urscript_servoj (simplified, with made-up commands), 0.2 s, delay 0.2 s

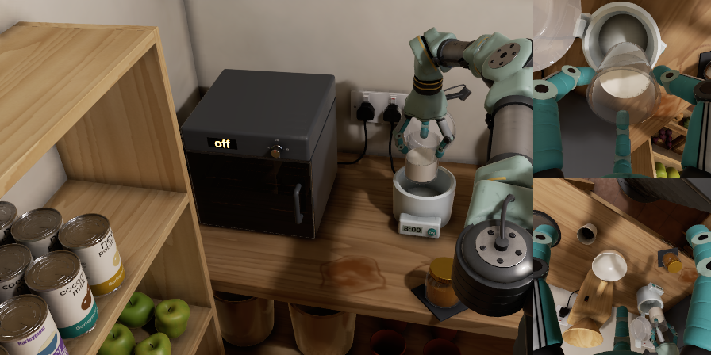R joints 141 22 -106 120 -72 88 149, 322 -55 1273, 0 0 -100, 0 100 0, 142, tips 0 -82 147, 71 41 147, -71 41 147. L joints 107 -8 128 58 -100 -81 43, 642 342 1081, 6 2 -100, -51 -86 -5, 69, tips 0 45 146, 36 -20 146, -35 -19 146. Torso joints 478. Camera -538 293 1866, 76 28 -59, 28 -96 -9
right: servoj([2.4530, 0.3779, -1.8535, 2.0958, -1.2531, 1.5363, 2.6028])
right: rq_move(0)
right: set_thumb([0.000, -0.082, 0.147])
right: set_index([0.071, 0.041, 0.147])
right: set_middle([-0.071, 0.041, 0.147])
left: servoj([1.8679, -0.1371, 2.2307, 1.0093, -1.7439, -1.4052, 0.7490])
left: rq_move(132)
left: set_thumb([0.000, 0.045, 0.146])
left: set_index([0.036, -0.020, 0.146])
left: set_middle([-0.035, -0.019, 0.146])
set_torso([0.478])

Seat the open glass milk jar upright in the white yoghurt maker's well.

right: servoj([2.4533, 0.3784, -1.8526, 2.0989, -1.2527, 1.5347, 2.6058])
left: servoj([1.8024, -0.1266, 2.1848, 0.8914, -1.6864, -1.4455, 0.8304])
left: rq_move(158)
left: set_thumb([0.000, 0.022, 0.140])
left: set_index([0.003, -0.005, 0.134])
left: set_middle([-0.004, -0.002, 0.133])
